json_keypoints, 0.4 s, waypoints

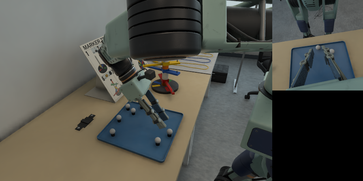R 345 86 75, -54 -18 -82, -31 95 0, 31. Base. Camera 97 516 491, 54 -66 -51, -79 -61 -5
{"arm": {"points": [410.0, 107.5, 173.2, 352.5, 61.6, 75.0, 336.7, 110.2, 74.8]}, "base": [0.0, 0.0, 0.000]}

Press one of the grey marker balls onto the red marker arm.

{"arm": {"points": [399.3, 104.3, 152.5, 341.8, 58.3, 54.3, 326.0, 106.9, 54.1]}, "base": [0.6, -0.3, 0.000]}
